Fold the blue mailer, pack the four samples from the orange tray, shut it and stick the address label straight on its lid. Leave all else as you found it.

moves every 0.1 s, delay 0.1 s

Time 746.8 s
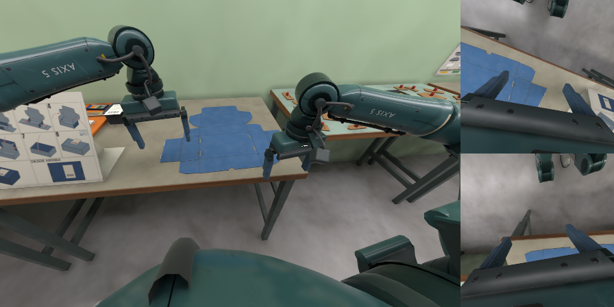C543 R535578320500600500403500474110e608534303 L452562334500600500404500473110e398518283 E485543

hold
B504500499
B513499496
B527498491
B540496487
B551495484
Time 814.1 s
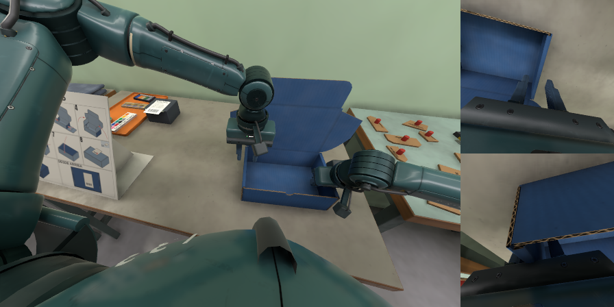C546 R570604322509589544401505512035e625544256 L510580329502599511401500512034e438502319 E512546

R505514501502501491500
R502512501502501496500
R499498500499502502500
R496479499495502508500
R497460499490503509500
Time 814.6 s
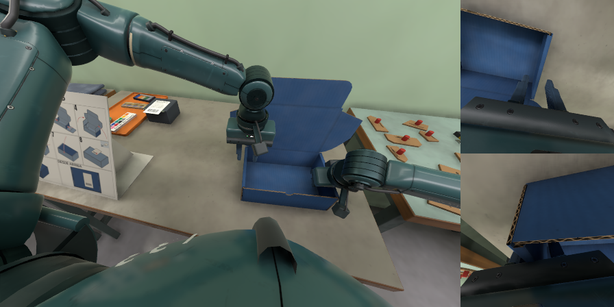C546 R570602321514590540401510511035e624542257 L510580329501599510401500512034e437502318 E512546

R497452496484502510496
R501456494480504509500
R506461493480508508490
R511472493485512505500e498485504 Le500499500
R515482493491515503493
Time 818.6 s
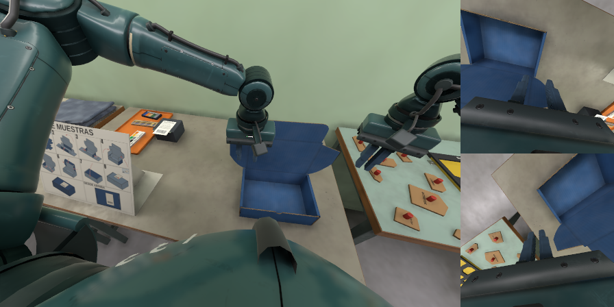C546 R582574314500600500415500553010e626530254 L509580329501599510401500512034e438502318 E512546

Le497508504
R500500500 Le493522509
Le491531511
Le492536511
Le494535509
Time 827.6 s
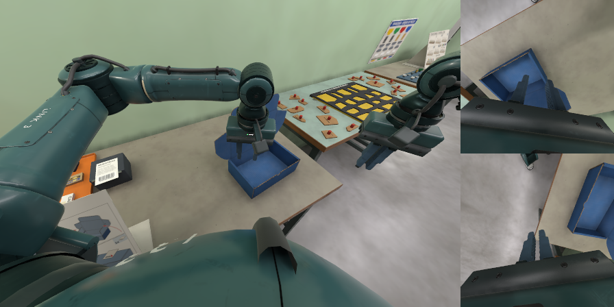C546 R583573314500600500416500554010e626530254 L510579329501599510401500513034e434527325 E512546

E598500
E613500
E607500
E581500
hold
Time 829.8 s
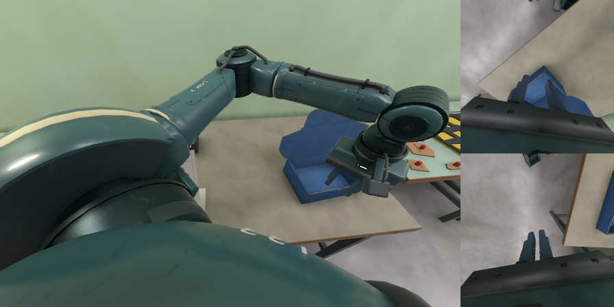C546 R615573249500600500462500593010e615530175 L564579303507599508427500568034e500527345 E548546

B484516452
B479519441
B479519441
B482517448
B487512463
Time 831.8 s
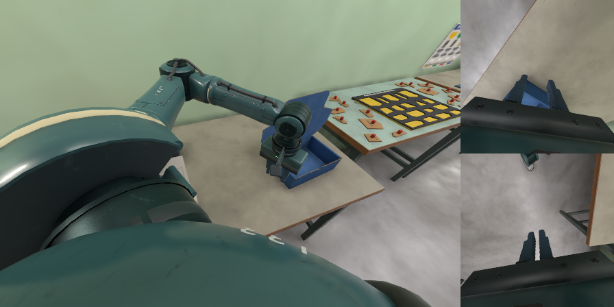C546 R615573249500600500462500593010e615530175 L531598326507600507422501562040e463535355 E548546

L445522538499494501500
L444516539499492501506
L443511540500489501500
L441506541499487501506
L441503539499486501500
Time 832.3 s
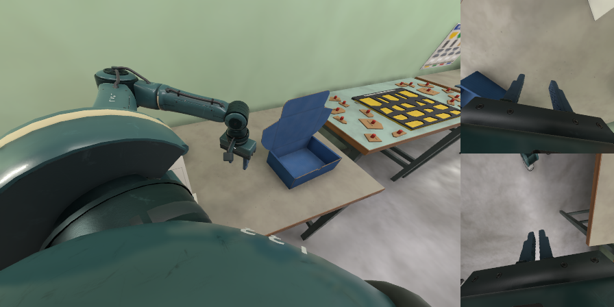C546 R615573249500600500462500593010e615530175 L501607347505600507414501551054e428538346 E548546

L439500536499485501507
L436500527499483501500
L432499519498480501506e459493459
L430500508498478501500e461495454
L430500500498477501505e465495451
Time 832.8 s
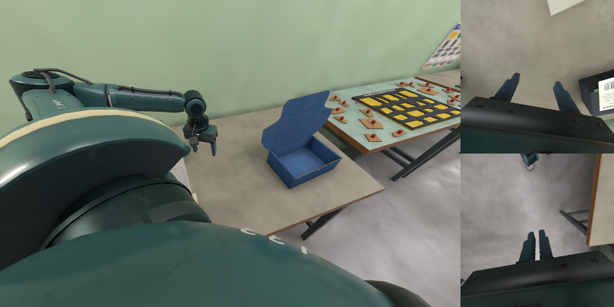C546 R615572249500600500462500593010e615529175 L468607361503600504402502522069e403533328 E548546

L430500494498477501500e470493449
L429500491498477501506e475494448
L430500490497477501500
L434500491497478501500
L459500494499486501500
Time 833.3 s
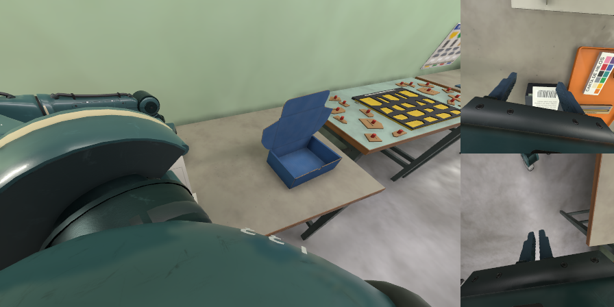C546 R615572249500600500462500593010e615530175 L431607357501600501402501480080e389530301 E548546

L485500498
L499500500500499501500
hold
hold
hold
hold
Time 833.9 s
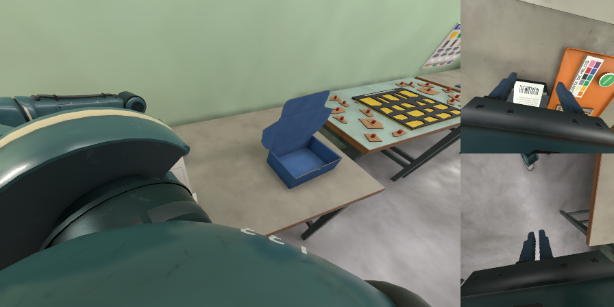C546 R615572249500600500462500593010e615530175 L424607356500600500404500472080e387528295 E548546

L500499501
hold
L499499500
hold
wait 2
L477501496e497502486
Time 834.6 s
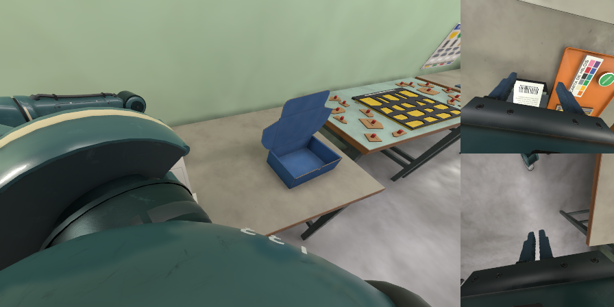C546 R615572249500600500462500593010e615530175 L423607356500600500404500472080e387528295 E548546

L454503493e495501474
L441505490e495499469
L443506491e497499475
L448510492e498503482
L453516494500500500500
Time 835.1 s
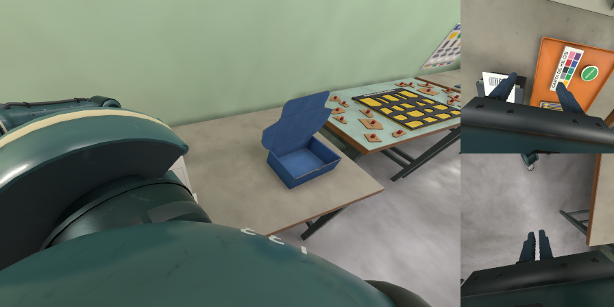C546 R615573249500600500462500593010e615530175 L402609353500600500404500472080e385529284 E548546

L458522496
L464523497
L479515498
L492505499
L499500500
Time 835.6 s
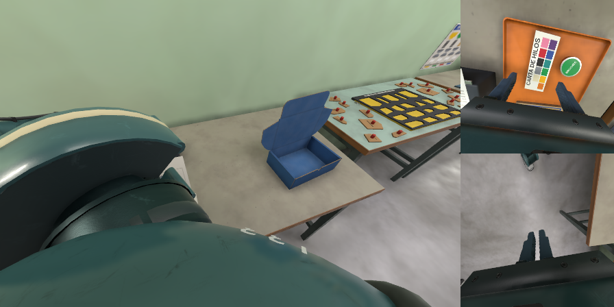C546 R615573249500600500462500593010e615530175 L383619350500600500404500472080e385533281 E548546

hold
L500502500500500500492
L500513498
L501525496500500500494
L501528496
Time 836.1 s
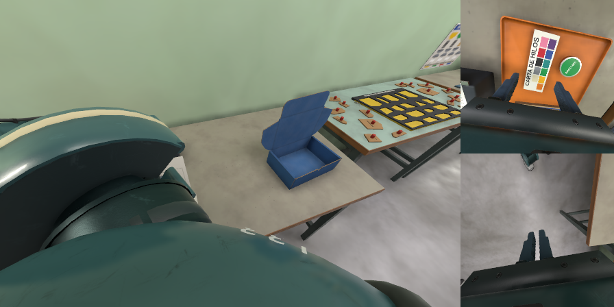C546 R615573249500600500462500593010e615530175 L382620350500600500404500472072e385534282 E548546

L501525497
L500520499e501513503
L500516500
L500510500
hold
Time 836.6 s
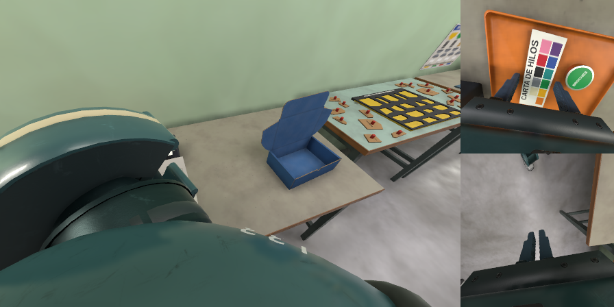C546 R615573249500600500462500593010e615530175 L383633349500600500404500472069e385540284 E548546

hold
L500499500500500500490
hold
hold
hold
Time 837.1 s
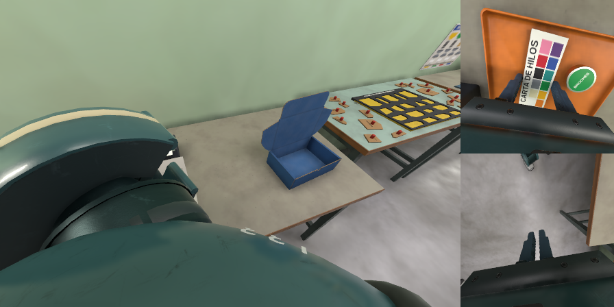C546 R615573249500600500462500593010e615530175 L383634349500600500404500472059e385541284 E548546

L500500500500500500489
hold
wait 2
L499501500
L499501500500500500490
L500499500
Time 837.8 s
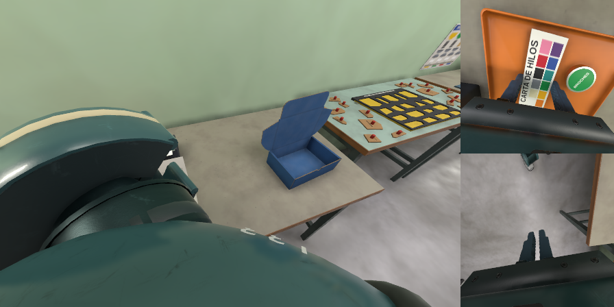C546 R615573249500600500462500593010e615530175 L382634349500600500404500472055e385541284 E548546

L500490500
L500480500
L500474499
L500474499
L500484500
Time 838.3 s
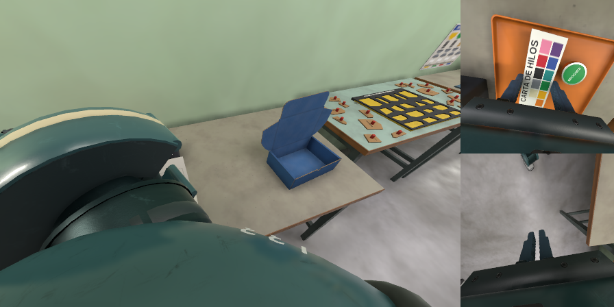C546 R615573249500600500462500593010e615530175 L382626349500600500404500472055e385537282 E548546

hold
L500500500
hold
L502497500
L514484502
L527470504500501500500
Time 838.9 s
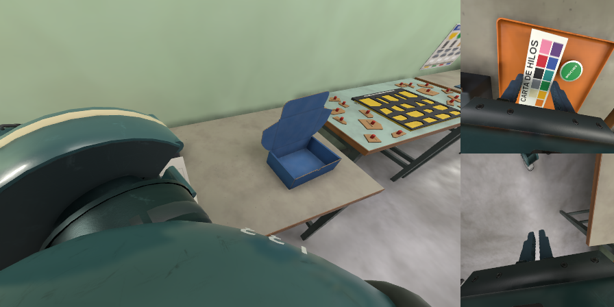C546 R615573249500600500462500593010e615530175 L383623349500600500404500472055e385535281 E548546

L538465506500502500500e501485501
L544468507500504500500e501490504
L554480510500510500500e502495516
L563491513500516500500e503498528
L569499513499520500500e505504538
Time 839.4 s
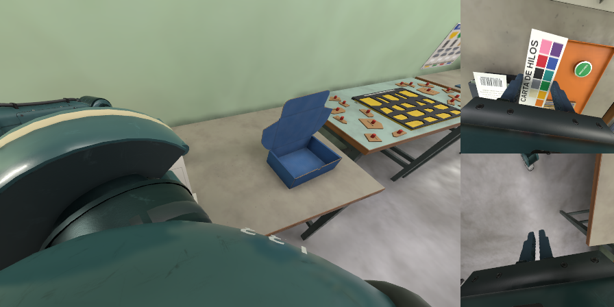C546 R615572249500600500462500593010e615530175 L403607352500600501402500479055e385528283 E548546

L570499513499521499500
L570500512500521499500
L570501510500522499500
L570500509500523500500e521509551
L570500507500524500500e528511553
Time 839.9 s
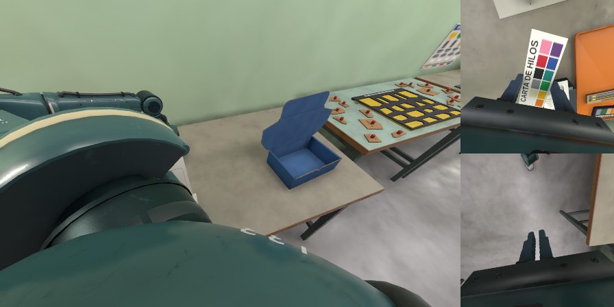C546 R615573249500600500462500593010e615530175 L443607359500600500402500520055e393531312 E548546

L570500504500525499500e532510551
L570500498500525499500
L569499491500524499500
L567500483500523500500
L565500475500522500500
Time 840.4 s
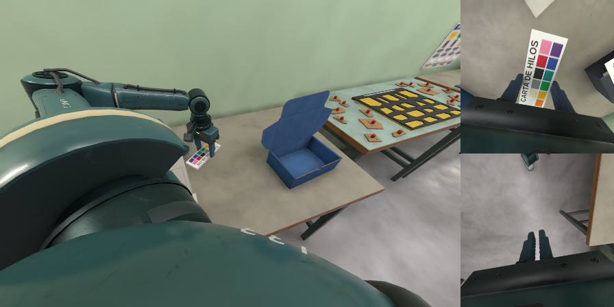C546 R615573249500600500462500593010e615530175 L479607358500600500420500560055e412535336 E548546

L564500469500521499500
L563500470500518499500e555504531
L565500474500516499500e563503528
L565500485500514500500e565506522
L566501496500511500500e567508515
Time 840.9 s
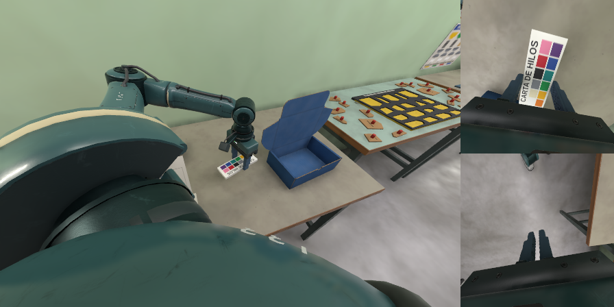C546 R615573249500600500462500593010e615530175 L510607346500600500443500582055e436537350 E548546

L565501508500507499500e563503509
L564501517500505499500
L563501523
L562501526500502499500
L561501527501502499500
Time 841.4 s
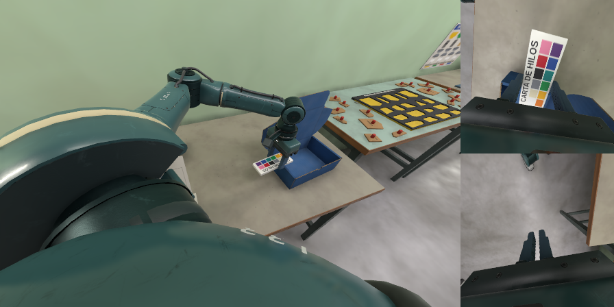C546 R615573249500600500462500593010e615530175 L543607350499600499454500589055e469540354 E548546

L560502526501502499500
L552510522
L541520518501501499500
L524531513501501499500e533515480
L509538507e518517486
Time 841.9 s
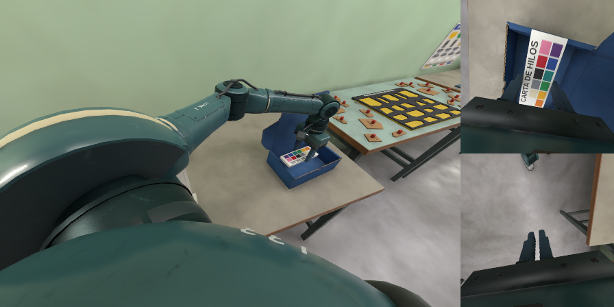C546 R615573249500600500462500593010e615530175 L572612361500600499457500590055e499545344 E548546

L500542504e509520490
L498540502e508520491
L499531501
L500520501500500500511
L500510501
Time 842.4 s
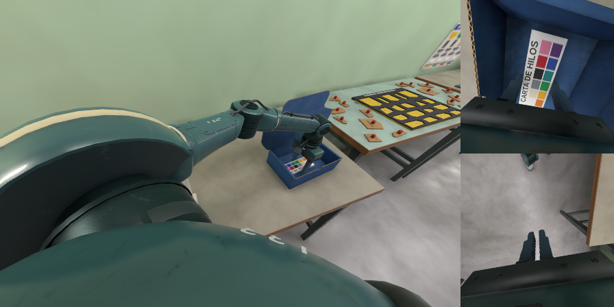C546 R615573249500600500462500593010e615530175 L574631362500600500458500591055e506554338 E548546

hold
hold
L500497500
L500483500
L500469501
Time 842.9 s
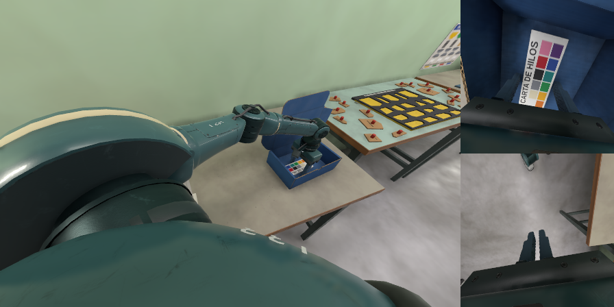C546 R615573249500600500462500593010e615530175 L574633362500600500458500591066e506555338 E548546

L499461501
L499461500
L500461500
L500464500e497480506
L500477500e497486503
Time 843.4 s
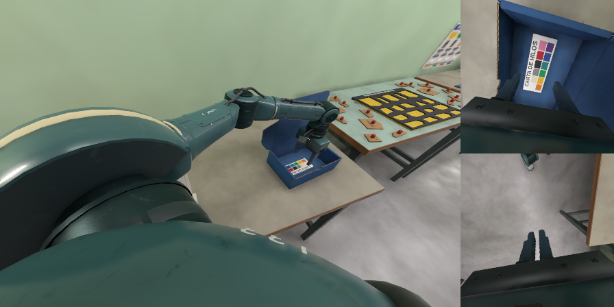C546 R615573249500600500462500593010e615530175 L574615362500600500458500591066e502547342 E548546

Le500493501
L500500500
hold
L497500499
L480499492
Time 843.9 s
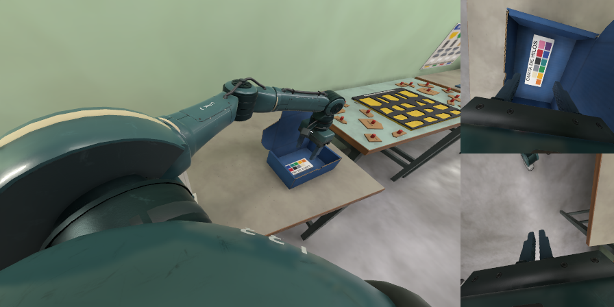C546 R615573249500600500462500593010e615530175 L574609362500600500458500591066e501543344 E548546

L461499485
L447498479
L441498476
L437498474e439495514
L434498473e436492509
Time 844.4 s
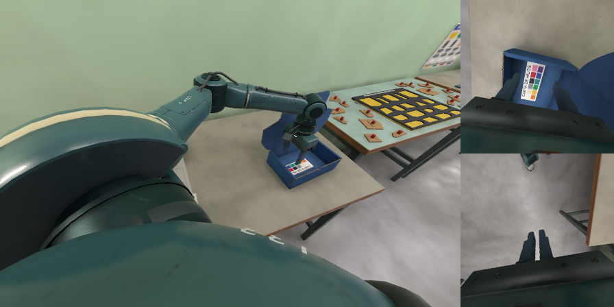C546 R615573249500600500462500593010e615530175 L555608355501600500458500591066e480542352 E548546

L433498475
L432498480
L431499490
L431499502499501501500
L432499514
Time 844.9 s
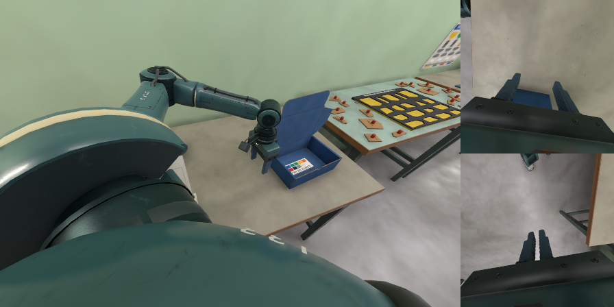C546 R615573249500600500462500593010e615530175 L520607344501600500458500591066e446539353 E548546

L435499524
L437500530500501501500
L438500531
L436500527500501500503
L434500520500501500500
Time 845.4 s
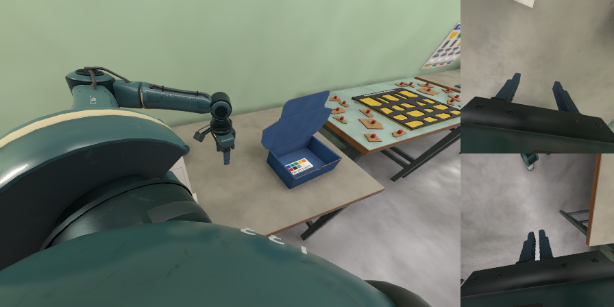C546 R615573249500600500462500593010e615530175 L486607356500600500459500591066e415536338 E548546

L432500513500501500505e461493458
L431500507500501501500e464496455
L432500504
L431500505500501500500
L433501507500502500503
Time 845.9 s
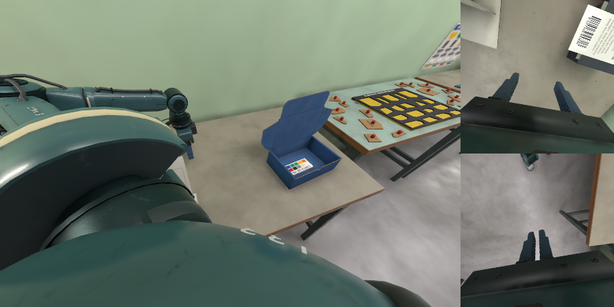C546 R615573249500600500462500593010e615530175 L451607362500600500461500592072e395532316 E548546

L434501511
L437501514e492498479
L437501517e495503487
L438501518500501501500e497505492
L438501519
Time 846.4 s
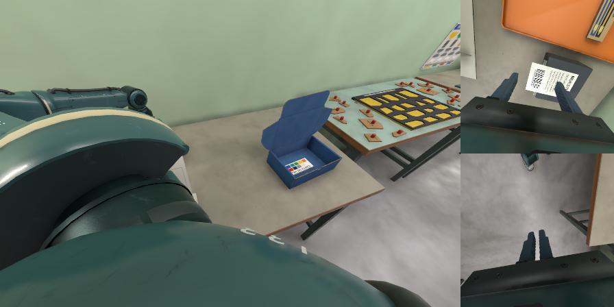C546 R615573249500600500462500593010e615530175 L417607368501600500462501593075e389530302 E548546

L437502519
L438501520
L442505518
L447512515501501500500
L454520511
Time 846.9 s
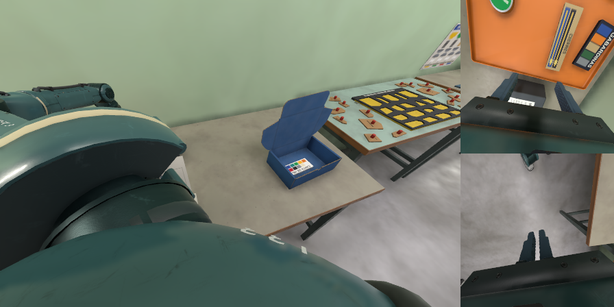C546 R615573249500600500462500593010e615530175 L385609377500600499463501593075e390533305 E548546

L459525508
L469522506500500501500
L485512504
hold
hold
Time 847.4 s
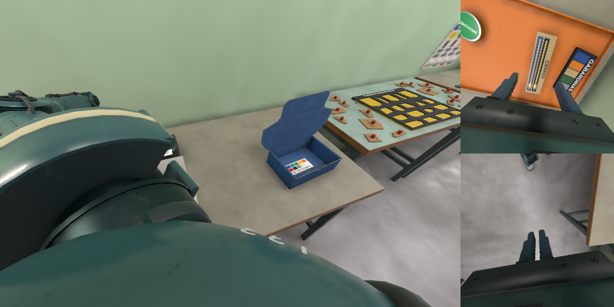C546 R615573249500600500462500593010e615530175 L367618380501600500463501593075e395539315 E548546

L500500500
L500507501501500501489
L501520502502500501500
L502527502503500501487
L501527502
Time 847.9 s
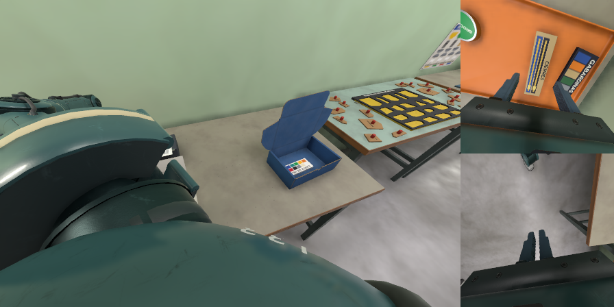C546 R615573249500600500462500593010e615530175 L367622381499600501464499593065e395541316 E548546

L500522501
L500518501
L500514501e505512502
Le502510499
hold
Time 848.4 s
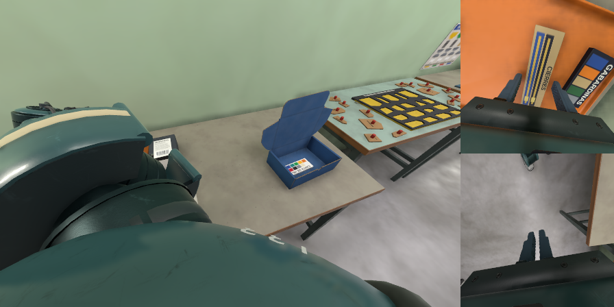C546 R615573249500600500462500593010e615530175 L367633382499600503464497593061e398548318 E548546

L500500500
L500500500500500500488
hold
L500500500
hold
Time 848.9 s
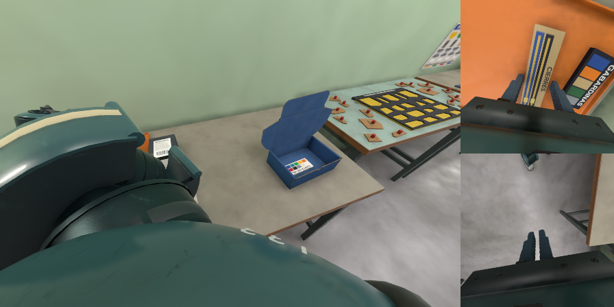C546 R615573249500600500462500593010e615530175 L367633382499600503464497593050e398548318 E548546

L500500500500500500488
hold
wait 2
L500500500500500500492
hold
L501496499
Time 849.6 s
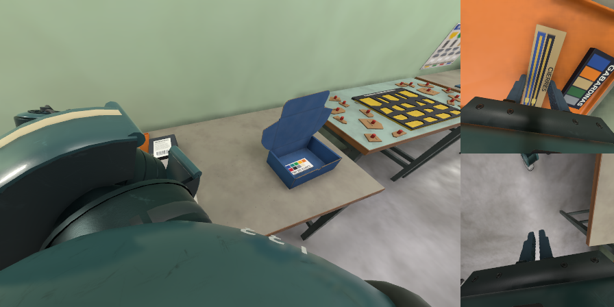C546 R615573249500600500462500593010e615530175 L367633382499600503464497593043e398548318 E548546

L503486497
L504477495
L504473495
L504477496
L502488498
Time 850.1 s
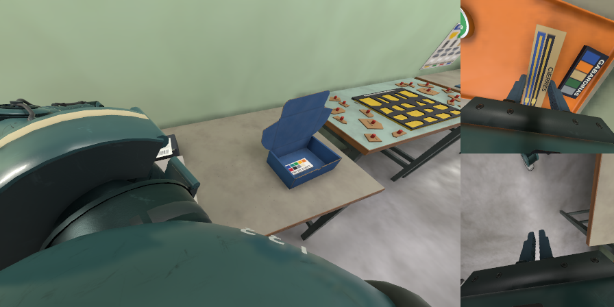C546 R615573249500600500462500593010e615530175 L368624380499600503464497593043e394542313 E548546

hold
hold
hold
L516487495
L531474491
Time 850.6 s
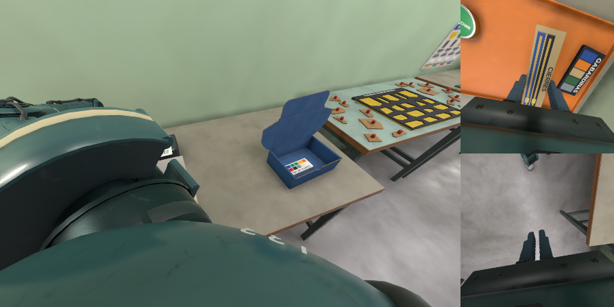C546 R615573249500600500462500593010e615530175 L369622379499600503463497593043e393541312 E548546

L538466487
L541469487
L549477485
L557486483
L564494481500499500500
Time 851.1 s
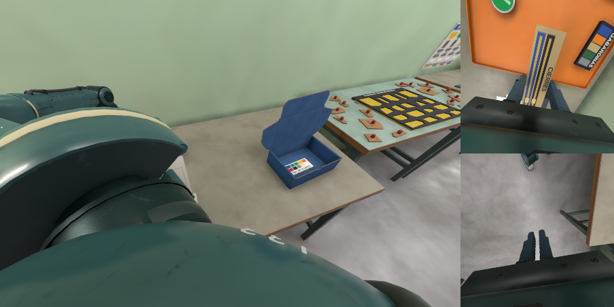C546 R615573249500600500462500593010e615530175 L392608373498600503464496593043e388531300 E548546

L567498480
L568500480e502499506
L569500481
L569501485500499499500
L569501488
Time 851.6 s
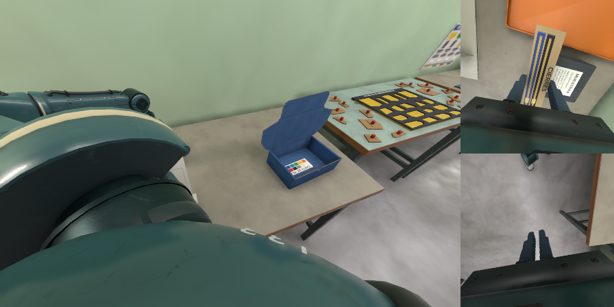C546 R615573249500600500462500593010e615530175 L426607363498600504463496593043e388529300 E548546

L570500493499499500500e517509540
L570500497499499500500
L571500499
L570500498500499499500
L569500492500498499500
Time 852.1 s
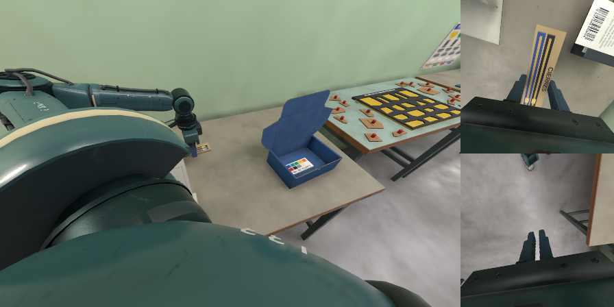C546 R615572249500600500462500593010e615529175 L463606361498600503461497592043e399531321 E548546

L568500486
L565500477500499500500
L563500471e550507536
L563500469500499500500e556504533
L563500472e561507528
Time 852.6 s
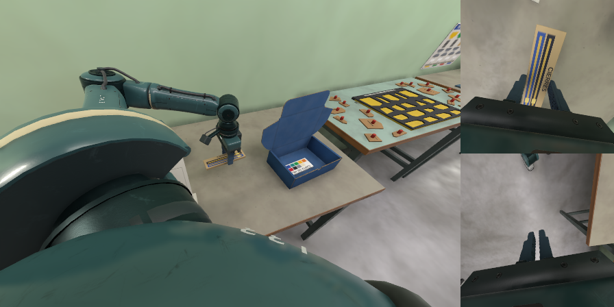C546 R615573249500600500462500593010e615530175 L498607350498600503459496591043e422537343 E548546

L564501481e564508523
L566501492500499499500
L566500506
L564500515
L562501521
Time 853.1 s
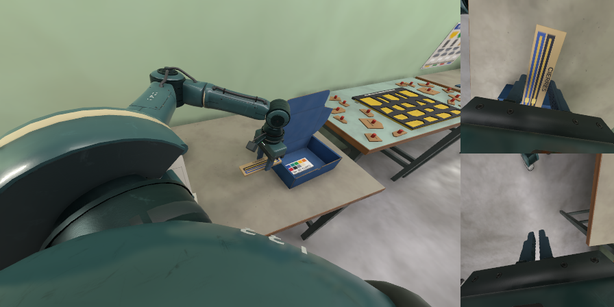C546 R615572249500600500462500593010e615529175 L535607347498600503458497590043e462541354 E548546

L561502524
L561502526e559501490
L560502526
L556505525
L550511522
